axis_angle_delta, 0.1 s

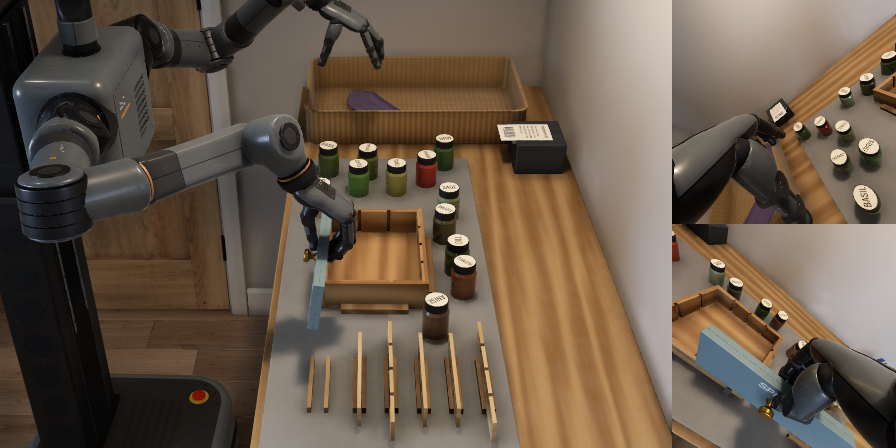R 498 -251 167, -16 0 -99, 99 2 -16, 12, tips 17 31 123, 25 59 125, 6 59 124, -14 59 121. L 518 315 256, 0 0 -100, -100 0 0, 96, tips 17 13 122, 29 -106 123, 6 -107 125, -18 -107 121. Camera 599 -1515 1034, -5 84 -55, 100 5 -2

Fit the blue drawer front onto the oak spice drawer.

right position: 0.0 5.1 0.1; rotation: 0.04 0.98 0.19 2.6; gripper: 0.0; thumb: 0.5 3.8 -1.8; index: -0.2 -2.3 -1.1; middle: 0.0 -1.2 -0.6; ring: 0.0 -0.5 -0.2
left position: 0.0 0.0 0.0; rotation: -0.87 0.21 0.44 0.1
